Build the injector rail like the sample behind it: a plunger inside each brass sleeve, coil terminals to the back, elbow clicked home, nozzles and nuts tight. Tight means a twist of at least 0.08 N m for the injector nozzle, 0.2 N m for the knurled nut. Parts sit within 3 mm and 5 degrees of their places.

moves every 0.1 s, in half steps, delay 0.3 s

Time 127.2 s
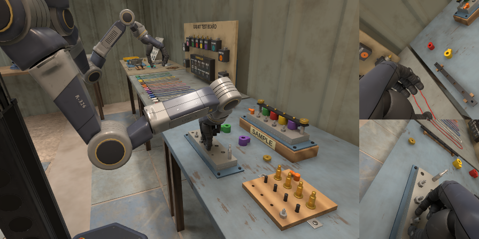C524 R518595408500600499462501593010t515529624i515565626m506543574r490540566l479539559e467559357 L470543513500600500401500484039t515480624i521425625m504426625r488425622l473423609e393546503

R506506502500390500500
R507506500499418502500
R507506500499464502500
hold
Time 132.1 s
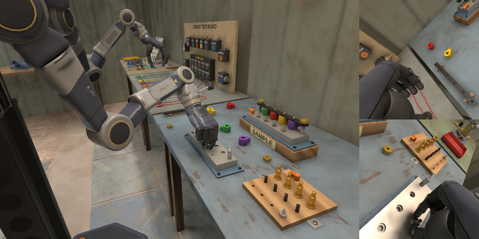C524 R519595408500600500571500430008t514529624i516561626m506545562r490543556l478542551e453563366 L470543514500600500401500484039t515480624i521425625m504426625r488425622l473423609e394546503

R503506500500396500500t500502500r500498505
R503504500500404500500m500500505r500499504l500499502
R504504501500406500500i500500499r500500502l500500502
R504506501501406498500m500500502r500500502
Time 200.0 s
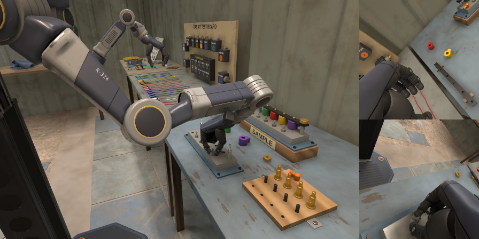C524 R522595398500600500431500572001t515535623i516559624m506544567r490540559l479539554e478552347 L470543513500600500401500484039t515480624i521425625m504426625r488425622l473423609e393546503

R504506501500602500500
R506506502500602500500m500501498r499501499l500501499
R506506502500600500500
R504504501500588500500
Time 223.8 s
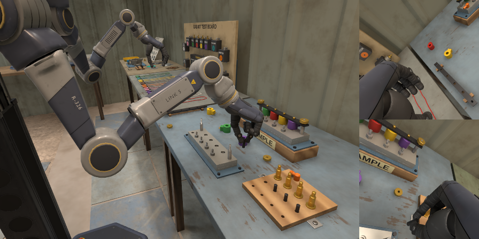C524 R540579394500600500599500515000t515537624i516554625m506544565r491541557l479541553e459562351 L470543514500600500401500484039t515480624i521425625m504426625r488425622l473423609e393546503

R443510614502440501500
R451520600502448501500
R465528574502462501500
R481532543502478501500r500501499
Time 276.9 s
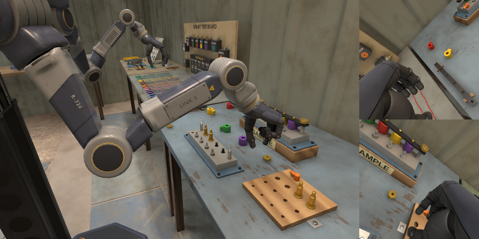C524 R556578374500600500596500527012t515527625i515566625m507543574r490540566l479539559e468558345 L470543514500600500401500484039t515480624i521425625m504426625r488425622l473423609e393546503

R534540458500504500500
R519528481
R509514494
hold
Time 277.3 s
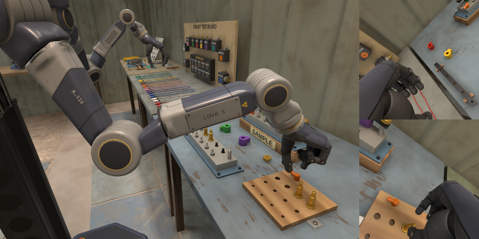C524 R569584356500600500598500521012t515527625i515566625m507543574r490540566l479539559e473554342 L470543513500600500401500484039t515480624i521425625m504426625r488425622l473423609e393546503

hold
hold
R503512500
R503520500
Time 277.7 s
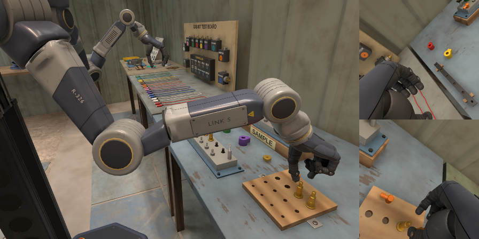C524 R570586354500600500598500520012t515527625i515566625m507543574r490540566l479539559e473554342 L470543513500600500401500484039t515480624i521425625m504426625r488425622l473423609e393546503

R504528498e476514492
R506532499e476514492
R504534501e477514498
R504530501e477512501
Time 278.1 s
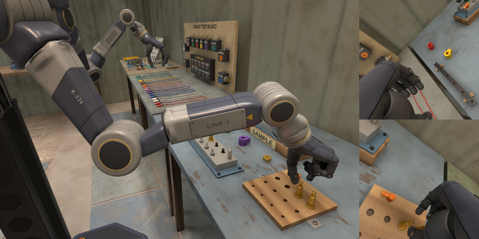C524 R570589354500600500598500520012t515527625i515566625m507543574r490540566l479539559e473555341 L470543513500600500401500484039t515480624i521425625m504426625r488425622l473423609e393546503

R506524499
R504520498
hold
hold
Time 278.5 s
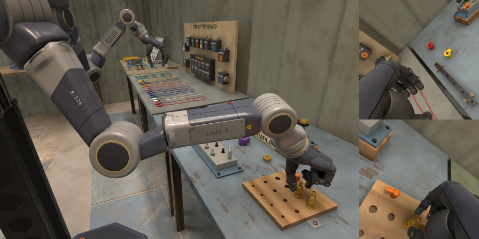C524 R570595354500600500598500520012t515527625i515566625m507543574r490540566l479539559e472555341 L470543513500600500401500484039t515480624i521425625m504426625r488425622l473423609e393546503

hold
R504506501t500506500i500495500
hold
Rt500506500i500495500
Rt500506500i501495500
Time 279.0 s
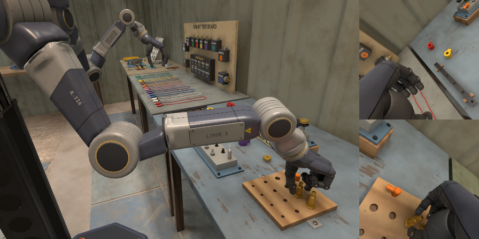C524 R570596354500600500598500520011t515528625i515566625m507543574r490540566l479539559e472555342 L470543513500600500401500484039t515480624i521425625m504426625r488425622l473423609e393546503

Rt500505500i501495500
Rt500506500i501495500
Rt500504499i500497499
Rt501509497i501492497m500500498r500501498l500500499
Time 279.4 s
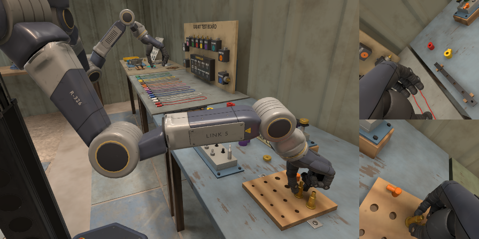C524 R570596354500600500598500520002t515535625i516560626m507543574r490540566l479539559e472556342 L470543513500600500401500484039t515480624i521425625m504426625r488425622l473423609e393546503

Rt502514494i502487495m500500497r500500497l501500497
Rt502515494i503486495
R506496499t502516495i503485495m500500497r500500497
R504484501t501515495m500500497r500500497l501500498
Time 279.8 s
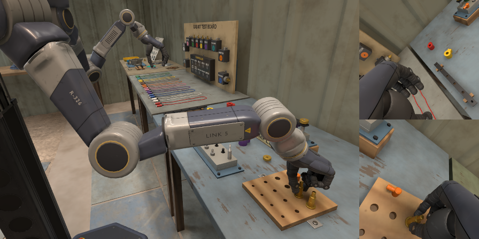C524 R570596354500600500598500520000t515536625i516559625m507543573r490540564l479539558e472556342 L470543513500600500401500484039t515480624i521425625m504426625r488425622l473423609e393546503

R500462507m500500497l500500498
R490438517t502514495m500500497r500500497l500500498
R473432540500498500500t503514495m500500497l500500498
R454444568500496500500
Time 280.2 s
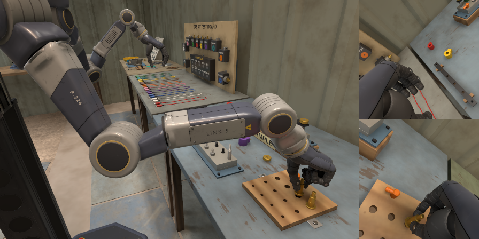C524 R569591355500600500598500520000t514537624i517559626m507543569r490540561l479539555e472555342 L470543513500600500401500484039t515480624i521425625m504426625r488425622l473423609e393546503

R438466591499494502500t504514495m500500497r500501498l500501498
R427488603499494502500
R423502607500494500500
R424504610502494501500m500501498r499501499l500501499
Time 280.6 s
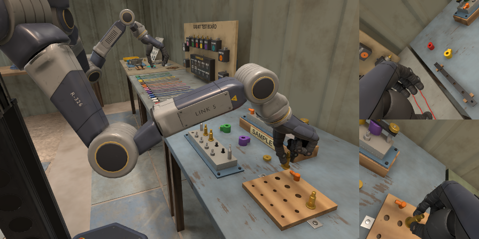C524 R559578368501600500597499523000t514537624i517559626m507543566r491540559l479540553e468558345 L470543513500600500401500484039t515480624i521425625m504426625r488425622l473423609e393546503

R424504610500494503500
R425506609500494503500
R430508598502494501500t504514495i501485494m500501499r500501499l500501499
R443508580e474508505
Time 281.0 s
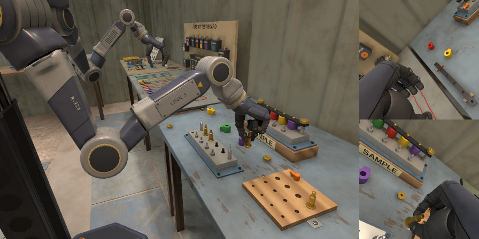C524 R542578392501600500596500527000t515537624i517559626m507544563r490541557l478541552e460562350 L470543514500600500401500484039t515480624i521425625m504426625r488425622l473423609e393546503

R462514554500498500500
R483522527
R497522510
R503514502502498501500
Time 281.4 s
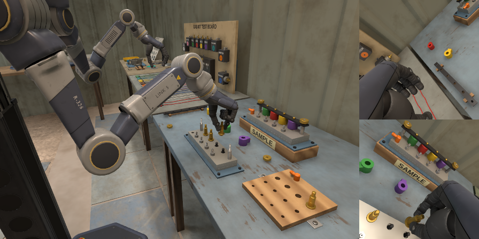C524 R528579410501600500596499530001t516536624i516558625m507545562r490542556l478542551e456563353 L470543514500600500401500484039t515480624i521425625m504426625r488425622l473423609e393546503

hold
hold
hold
R503512500
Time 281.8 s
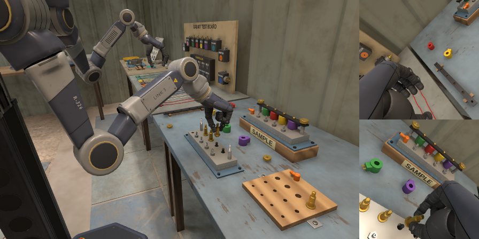C524 R527581411500600500595500530001t516536624i516558625m507545562r490542556l478542551e455564353 L470543513500600500401500484039t515480624i521425625m504426625r488425622l473423609e393546503

R501522498
R501526498499500502500
R503522500
R503516500
R503514500
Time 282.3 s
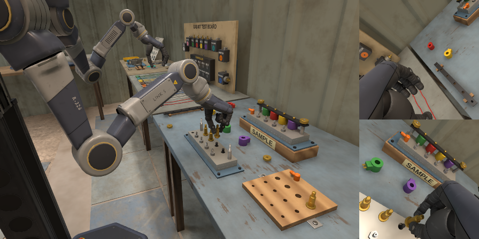C524 R527584411500600500595500530001t516536624i516558625m507545562r490542556l478542551e454564353 L470543514500600500401500484039t515480624i521425625m504426625r488425622l473423609e393546503

R503514500
R504514501
R504510501
hold
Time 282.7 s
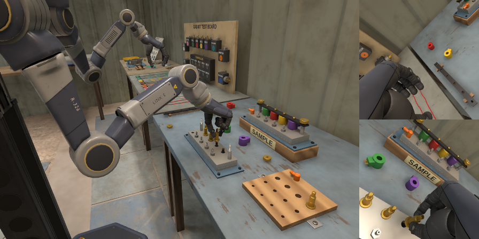C524 R527587411500600500595500530001t516536624i516558625m507545562r490542556l478542551e453564352 L470543514500600500401500484039t515480624i521425625m504426625r488425622l473423609e393546503

hold
R503510500
R504518498t501515495r500501500
R504518498
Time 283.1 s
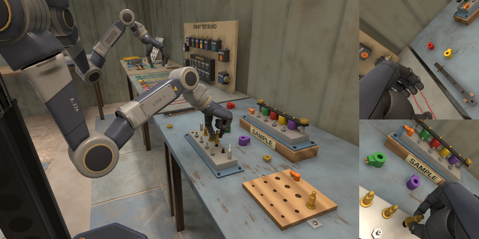C524 R527588411500600500595500530001t516536624i516558625m507545562r490542556l478542551e453564352 L470543514500600500401500484039t515480624i521425625m504426625r488425622l473423609e393546503

R503516500
R504514501
R504512501
R503510500500500500500
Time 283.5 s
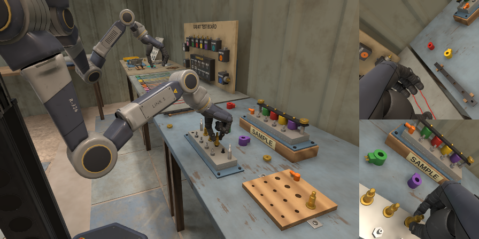C524 R527590410500600500595500530001t515536624i516558625m507545562r490543556l478542551e451565352 L470543514500600500401500484039t515480624i521425625m504426625r488425622l473423609e393546503

hold
hold
hold
R503502500
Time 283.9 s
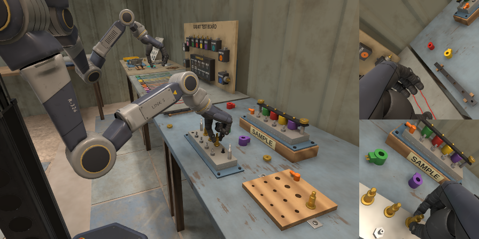C524 R527591411501600500595500530000t515536624i516558625m507545562r490543556l478542551e451565352 L470543514500600500401500484039t515480624i521425625m504426625r488425622l473423609e393546503

R503496502
R503500502
R503506502
R502512501
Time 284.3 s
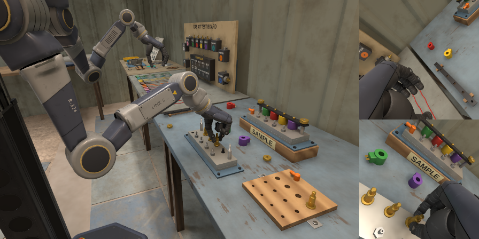C524 R527590411500600500595500530001t515536624i516558625m507545562r490543556l478542551e451565352 L470543513500600500401500484039t515480624i521425625m504426625r488425622l473423609e394546503

R503512500
R503512500
hold
hold
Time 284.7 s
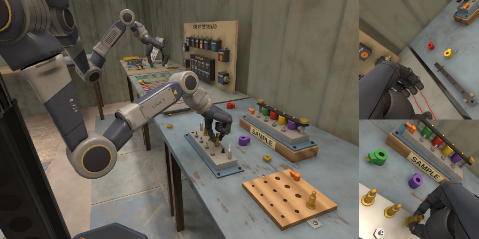C524 R527591411501600500595500530000t515536624i516558625m507545562r490543556l478542551e451565352 L470543514500600500401500484039t515480624i521425625m504426625r488425622l473423609e393546503

R503504500
R501498498
R504498498
R504498498
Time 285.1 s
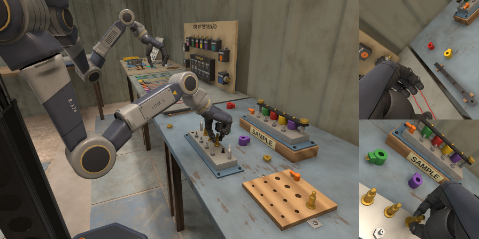C524 R527591411501600500595499530000t515536624i516558625m507545562r490543556l478542551e451565352 L470543513500600500401500484039t515480624i521425625m504426625r488425622l473423609e394546503

R503498500
hold
hold
hold
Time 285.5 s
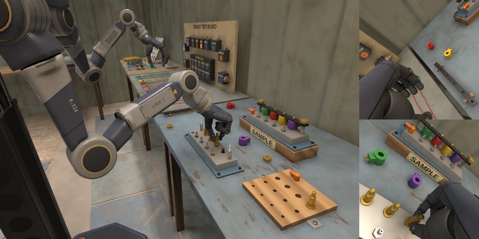C524 R527590410500600500595500530001t515536624i516558625m507545562r490543556l478542551e451565352 L470543514500600500401500484039t515480624i521425625m504426625r488425622l473423609e393546503

Rt503515495l501499501
hold
hold
Rt502515495l501499501
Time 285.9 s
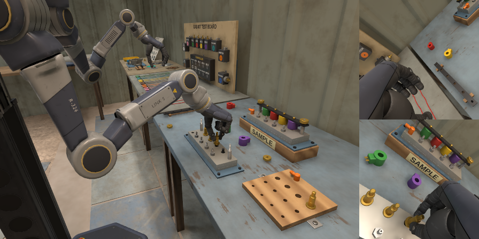C524 R527589411500600500595500530001t515536624i516558625m507545562r490543556l478542551e451565352 L470543514500600500401500484039t515480624i521425625m504426625r488425622l473423609e393546503

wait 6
R504506501
R504510501
R504512501
R503512500
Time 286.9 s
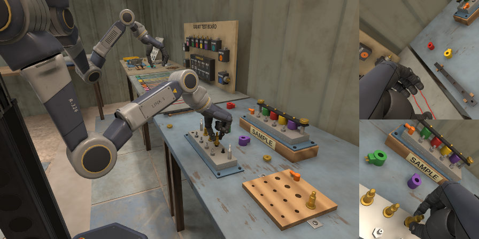C524 R527589411500600500595500530001t515536624i516558625m507545562r490543557l479540552e451565352 L470543514500600500401500484039t515480624i521425625m504426625r488425622l473423609e393546503

R503512500
R503510500
hold
hold
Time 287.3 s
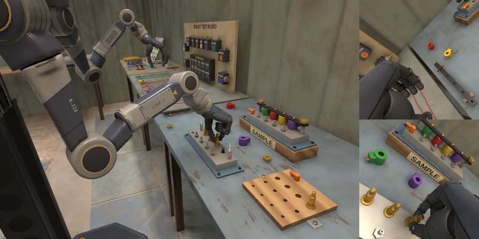C524 R527591411500600500595500530001t515536624i516558625m507545562r490543557l479540552e451565352 L470543514500600500401500484039t515480624i521425625m504426625r488425622l473423609e393546503

Rt502511496i502489496l500499501
Rt501504499i501496499
Rt500499500i500501500l500501500
Rt500498500i500502500l500501500
Rt500497500i499503500
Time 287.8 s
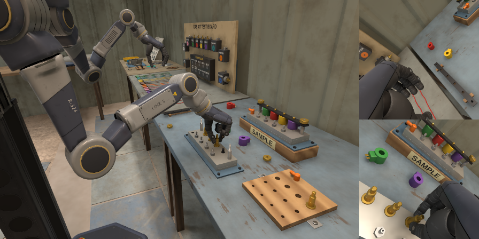C524 R527592411500600500595500530001t516535624i516558625m507545562r490543556l479540553e451565352 L470543514500600500401500484039t515480624i521425625m504426625r488425622l473423609e393546503

Rt500496500i499504500
Rt500494500i499506500m500499505r500498503l501499502
Rm500499504r500499503l501499504
Rm499499508r500498507l500499503
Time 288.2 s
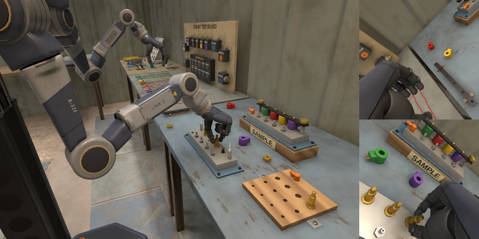C524 R527592411500600500595500530006t515532625i515562625m507545562r490543556l478541553e451565352 L470543514500600500401500484039t515480624i521425625m504426625r488425622l473423609e393546503

Rm499500504
R504502501r500500504l500500502
R504490501m500500502r500500502
R506474495m500500502r500500502
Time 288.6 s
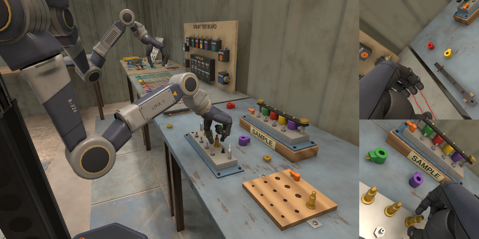C524 R527592411500600500595500530013t515528625i515567626m506544569r490541563l478539556e451565352 L470543514500600500401500484039t515480624i521425625m504426625r488425622l473423609e393546503

R518452479m500500502l500500502
R535440456500502500500m500500502
R555452426500504500500m500500502
R571476401499504502500m500500502
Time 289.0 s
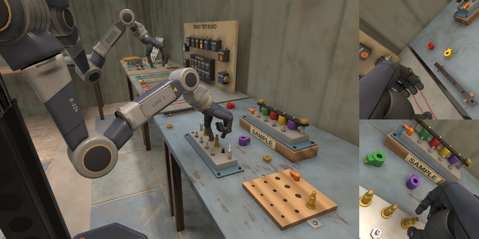C524 R528585409500600500595500530013t515527625i515567626m506544571r490541565l478539558e453564352 L470543514500600500401500484039t515480624i521425625m504426625r488425622l473423609e393546503

R583494387499506502500m500500502
R587502383500506500500e519492471
R587504383500506500500
R587504383500506500500
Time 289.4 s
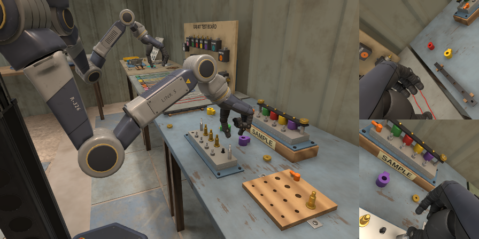C524 R542577389500600500596500527013t515527625i515567626m506543573r490541565l478539559e460562350 L470543513500600500401500484039t515480624i521425625m504426625r488425622l473423609e393546503

R586506384
R582510386500504500500
R573528402500506500500
R560544422
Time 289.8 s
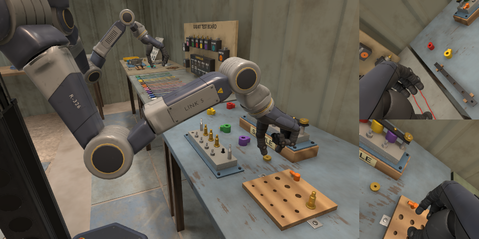C524 R560578364500600500597500524013t515527625i515567626m506543574r490541565l478539559e469557343 L470543513500600500401500484039t515480624i521425625m504426625r488425622l473423609e393546503

R537546453500502497500
R518536479500502497500
R508524493
hold
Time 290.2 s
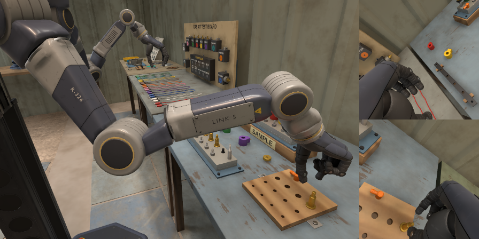C524 R572584347500600500598500521013t515527625i515567626m506543574r490541565l478539559e476552339 L470543513500600500401500484039t515480624i521425625m504426625r488425622l473423609e393546503

hold
hold
hold
R504510501
R506516499
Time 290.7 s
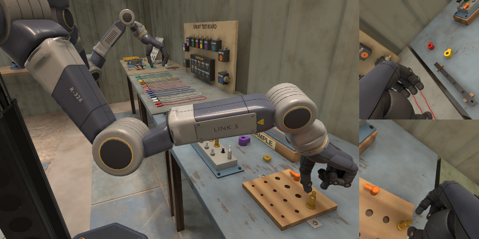C524 R573587346500600500598500520013t515527625i515567626m506543574r490541565l478539559e475552339 L470543513500600500401500484039t515480624i521425625m504426625r488425622l473423609e393546503

R506526499
R504532501
R504532501
R506530499
R506524499
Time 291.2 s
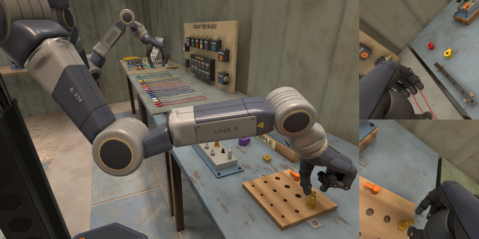C524 R573590346500600500598500520013t515527625i515567626m506543574r490541565l478539559e475553339 L470543513500600500401500484039t515480624i521425625m504426625r488425622l473423609e393546503

R504518501
R504512501
hold
hold
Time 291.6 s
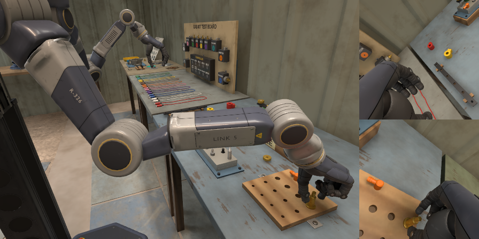C524 R573595346500600500598500520013t515527625i515567626m506543574r490541565l478539559e474553340 L470543513500600500401500484039t515480624i521425625m504426625r488425622l473423609e393546503

Rt500505500i500495500
Rt500506500
Ri501494500
Rt500505500i501494500
Rt500505500i501494500
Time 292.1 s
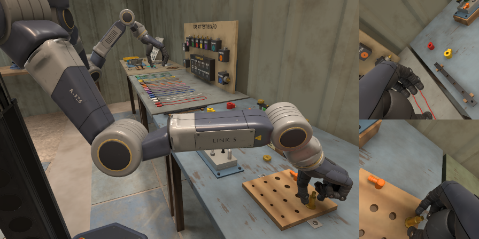C524 R573595346500600500598500520010t515529625i515565626m506543574r490541565l478539559e474553340 L470543513500600500401500484039t515480624i521425625m504426625r488425622l473423609e393546503

Rt500505500i501494500
Rt500503499i500497499
Rt500508497i501492497m500500498r500500499l501500499
Rt501514495i502487495m500500497r500500497l501500497
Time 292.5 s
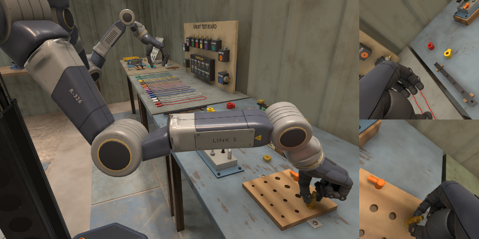C524 R573595346500600500598500520002t515534625i516559626m506543574r490541565l478539559e474553340 L470543513500600500401500484039t515480624i521425625m504426625r488425622l473423609e393546503

Rt501515494i502486494
R504502498t502515495i502485495m500500497r500500497
R504490498m500500497r500500497l501501498
R503474502m500500497l501501498
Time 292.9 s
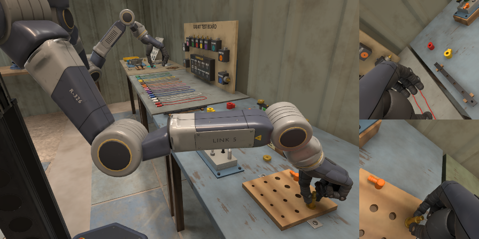C524 R573595346500600500598500520000t515535624i516558626m506544572r490541564l479539557e474553340 L470543513500600500401500484039t515480624i521425625m504426625r488425622l473423609e393546503

R496446512m500500497r500500497l500501498
R483424527
R461424556500496503500m500500497r500500497l500500498e474518501
R442438582500494503500
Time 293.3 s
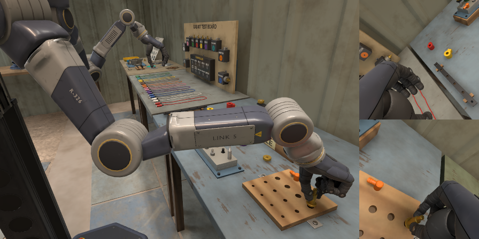C524 R573591346500600500598500520000t514535624i516557626m506544569r490541561l479540555e474553340 L470543513500600500401500484039t515480624i521425625m504426625r488425622l473423609e393546503

R429462599499494502500t503515495m500500497r499501498l500501498
R422486609500494500500
R420500612502494501500
R420504612500494503500m500501498r500501499l500501499
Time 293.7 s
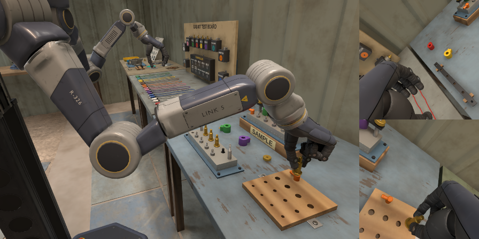C524 R562575360501600500597500523000t514535624i516557626m506544566r491541558l479540553e470557343 L470543513500600500401500484039t515480624i521425625m504426625r488425622l473423609e393546503

R422504609500494503500
R427508603502494501500
R442522582502494501500
R460534557
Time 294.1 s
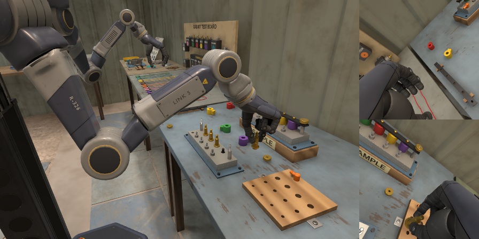C524 R544573384500600499596500527001t515535624i516557626m507545563r490542557l478542551e460562349 L470543514500600500401500484039t515480624i521425625m504426625r488425622l473423609e393546503

R481536533
R495532514
R503522502
hold
